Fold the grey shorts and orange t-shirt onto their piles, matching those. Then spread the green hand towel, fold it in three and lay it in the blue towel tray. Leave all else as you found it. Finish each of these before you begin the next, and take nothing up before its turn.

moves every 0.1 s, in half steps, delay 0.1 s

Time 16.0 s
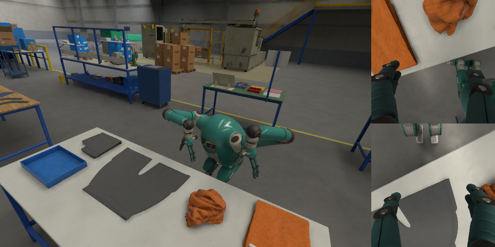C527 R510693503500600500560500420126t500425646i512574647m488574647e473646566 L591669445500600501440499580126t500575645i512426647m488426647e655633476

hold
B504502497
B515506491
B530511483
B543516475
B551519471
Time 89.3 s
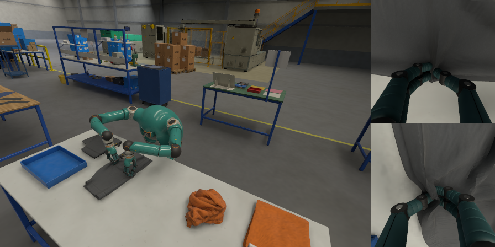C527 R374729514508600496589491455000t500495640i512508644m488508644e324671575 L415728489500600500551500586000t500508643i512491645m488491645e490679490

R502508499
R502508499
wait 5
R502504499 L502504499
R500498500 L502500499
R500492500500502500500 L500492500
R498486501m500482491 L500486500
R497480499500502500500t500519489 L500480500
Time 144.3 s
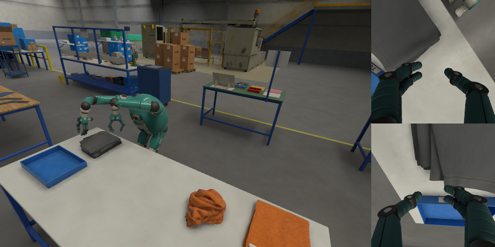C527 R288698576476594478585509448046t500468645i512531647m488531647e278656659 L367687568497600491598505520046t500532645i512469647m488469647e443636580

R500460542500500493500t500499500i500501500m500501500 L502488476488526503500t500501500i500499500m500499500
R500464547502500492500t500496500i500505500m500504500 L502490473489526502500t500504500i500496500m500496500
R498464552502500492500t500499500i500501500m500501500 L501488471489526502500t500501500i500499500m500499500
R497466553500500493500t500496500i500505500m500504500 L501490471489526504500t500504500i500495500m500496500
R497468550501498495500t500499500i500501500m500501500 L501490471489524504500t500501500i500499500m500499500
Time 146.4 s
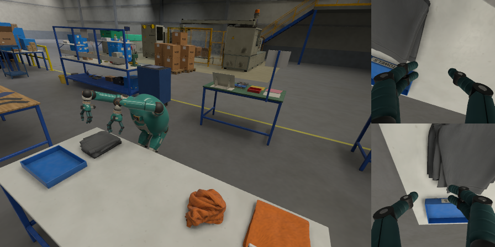C527 R292682594486597478586501449060t500461645i512538647m488538647e273650672 L371682552486597478598509481060t500539645i512462647m488462647e453638577

B502514500
B502516500
B502517500
B502519500
B503520500
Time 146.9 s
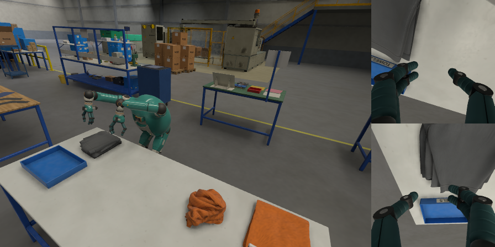C527 R298682589486597478586501449060t500461645i512538647m488538647e281650666 L378682547486597478598509481060t500539645i512462647m488462647e460638571

B503521500
B503523501
B503524501
B503525500
B503527500
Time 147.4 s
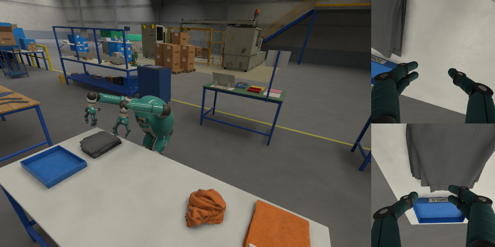C527 R308682581486597478586501449060t500461645i512538647m488538647e291650658 L388682540486597478598509481060t500539645i512462647m488462647e470638564

B503528500
B504529500
B504530500
B504531500
B504532500
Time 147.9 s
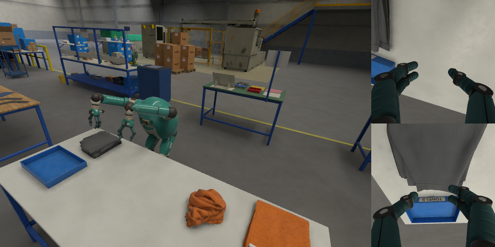C527 R321682572486597478586501449060t500461645i512538647m488538647e303650648 L401682530486597478598509481060t500539645i512462647m488462647e483638554

B504533500
B504534500
B504535500
B505536500
B505537501
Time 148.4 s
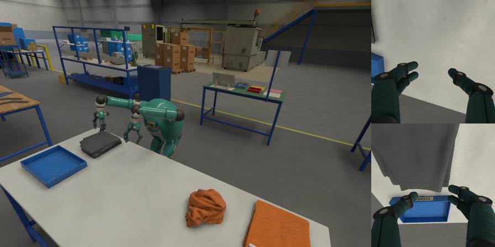C527 R336682560486597478586501449060t500461645i512538647m488538647e318650637 L416682519486597478598509481060t500539645i512462647m488462647e498638542

B505537501
B504538500
B504538500
B505539500
B505539500
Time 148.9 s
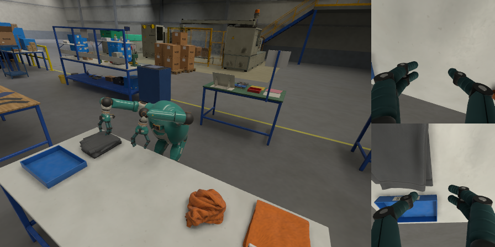C527 R352682548486597478586501449060t500461645i512538647m488538647e335650624 L432682506486597478598509481060t500539645i512462647m488462647e515638530

B505540500
B505540500
B505541500
B505541501
B505541501
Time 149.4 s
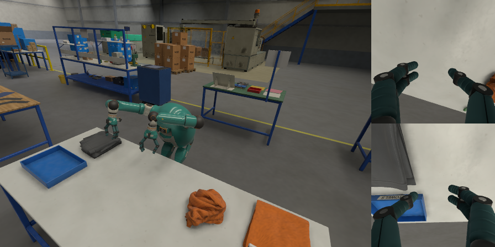C527 R370682534486597478586501449060t500461645i512538647m488538647e353650610 L450682492486597478598509481060t500539645i512462647m488462647e532638516

B505541500
B505541500
B505541500
B505541500
B505540500
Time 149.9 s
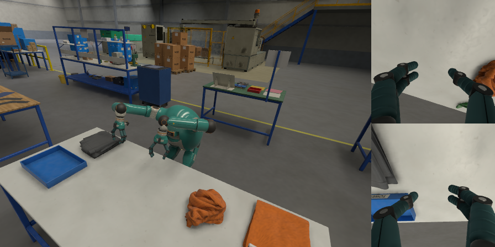C527 R388682520486597478586501449060t500461645i512538647m488538647e371650596 L468682479486597478598509481060t500539645i512462647m488462647e550638502

B505540500
B505540500
B505540501
B505540501
B505540500
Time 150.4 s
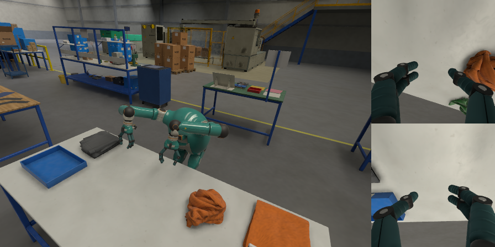C527 R406682506486597478586501450060t500461645i512538647m488538647e388650583 L486682465487597478598509481060t500539645i512462647m488462647e568638489

B505539500
B505538500
B505537500
B505536500
B504536500
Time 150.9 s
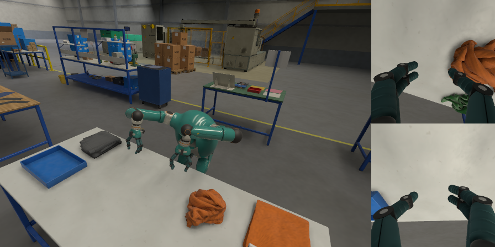C527 R423682494486597478586501449060t500461645i512538647m488538647e405650570 L503682452487597478598509481060t500539645i512462647m488462647e585638476

B504536500
B504535500
B504533501
B504532501
B504532500
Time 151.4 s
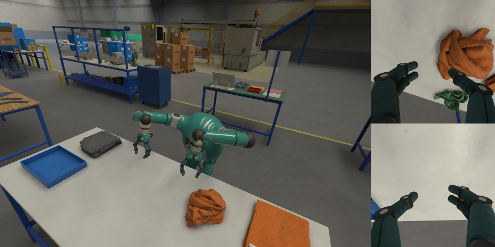C527 R438682482486597478586501450060t500461645i512538647m488538647e420650558 L518682441487597478598509481060t500539645i512462647m488462647e600638465

B504531500
B504529500
B504528500
B504527500
B503526500
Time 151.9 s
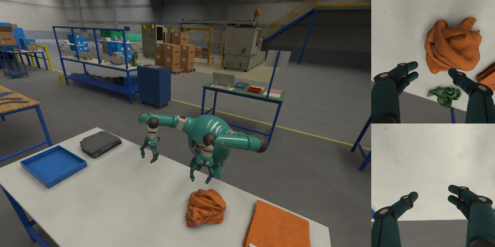C527 R451682472486597478586501450060t500461645i512538647m488538647e433650549 L531682431487597478598509481060t500539645i512462647m488462647e613638455

B503525500
B503523500
B503522500
B502521500
B502519500
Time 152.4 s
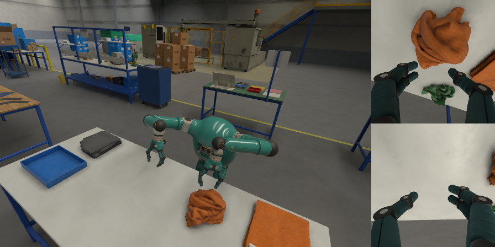C527 R461682464486597478586501450060t500461645i512538647m488538647e443650541 L541682423487597478598509481060t500539645i512462647m488462647e623638447

B502517500
B502516500
B502515500
B502513501
B502512501
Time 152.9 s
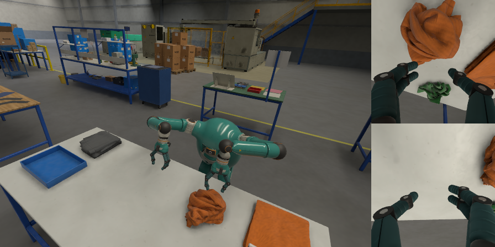C527 R469682458486597478586501450060t500461645i512538647m488538647e450650536 L549682417487597478598509481060t500539645i512462647m488462647e630638442

B501510500
B501509499
B501507500
B501505500
B500504500
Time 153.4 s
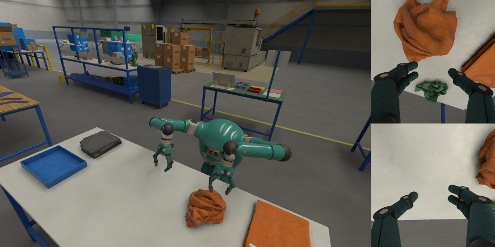C527 R473682455486597478586501450060t500461645i512538647m488538647e453650533 L553682414487597478598509482060t500539645i512462647m488462647e633638440

hold
hold
hold
hold
hold
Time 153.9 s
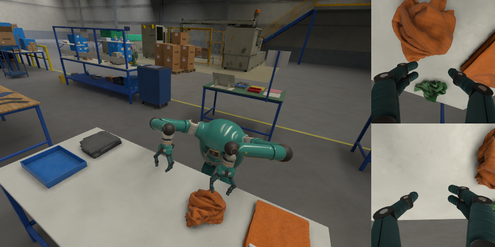C527 R473682455486597478586501450060t500461645i512538647m488538647e454650533 L553682414487597478598509481060t500539645i512462647m488462647e634638439

hold
R511502503498500501500t500501500i500499500m500499500 L503500501
R523506507496500500500m500499500 L504500500
R535510512492500502500t500505500i500496500m500496500 L507500500
R545514513490500503500t500503500i500497500m500497500 L509500499
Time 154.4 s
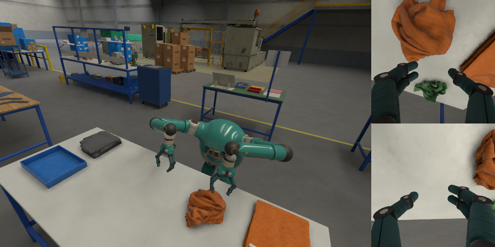C527 R478683456485596475586500450058t500462645i512537647m488537647e453651534 L554682414487597478598509482060t500539645i512462647m488462647e634638439

R552518514489500502500t500509499i500493499m500493499 L512500500
R557520515489500502500t500502500i500497500m500497500 L516500500
R558520512488500503500t500506499i500495499m500495499 L519500501
R559522510488500503500t500499500i500501500m500501500 L519500501
R558524508488500503500t500503500i500498500m500498500 L520500502
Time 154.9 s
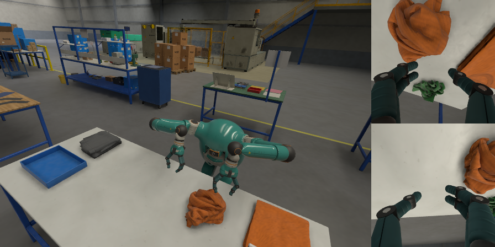C527 R493689460482592464586497450045t500469645i512531646m488531646e453652533 L558682414486597478598509481060t500539645i512462647m488462647e639639440

R555524507489500504500t500499501i500501501m500501501 L520500502
R556524504489500504500t500505500i500496500m500496500 L522500501
R556526500488500503500t500502500i500497500m500498500e515498475 L524500502
R552526498488500503500t500506499i500495499m500496499e518502471 L524498502
R551526496488500503500t500513497i500490498m500490498e521510465 L524498502497502499500
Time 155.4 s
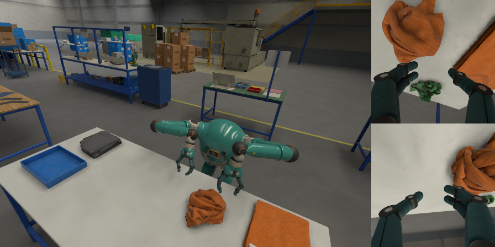C527 R508695460479586454586494450040t500472645i512528646m488529646e457653526 L564682415486597478598510481060t500539645i512462647m488462647e644640441

R552528493488500503500t500499500i500499500m500499500e522514462 L525500504493510500500
R550528490490500503500i500502501m500501501e527512459 L528500504490516499500
R551530489490498503500t500492502e535510456 L531500505487520498500
R551530489489498504500 L533498504487522498500
R550534487489500504500 L535500505487522498500
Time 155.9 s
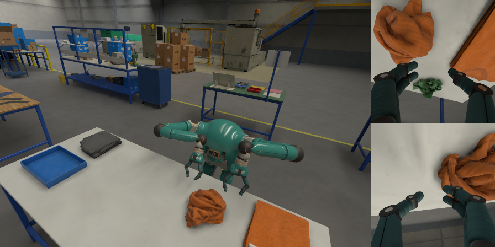C527 R521703457476580445587492451039t500471645i512528647m488527646e465656515 L572682416484594471594506466060t500539645i512462647m488462647e654641444

R549534485490500503500 L535500505487520498500
R544532484490500503500 L535502505487518498500
R538530485492500502500 L532500507488518500500
R530524487494500501500 L525500504491514501500
R521516492496500500500 L518500503495510499500
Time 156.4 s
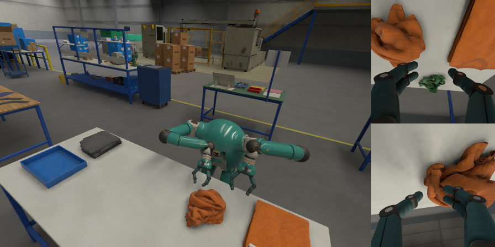C527 R533711453474575439587491452040t500471646i512528647m488527647e475662505 L581682417478591464587501451060t500539645i512462647m488462647e665645449

R511508496 L508500502
R503504498498500501500 L503500501
hold
hold
R499502498
R497506495t500501500
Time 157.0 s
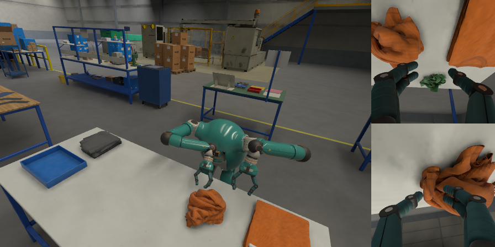C527 R534712452474574438587490452040t500471646i512528647m488527647e476663504 L582682417478591464586500449060t500539645i512462647m488462647e667645450

R493512492
R493514492i500499500m500499500
R494516490
R495518487t500501500
R495520487
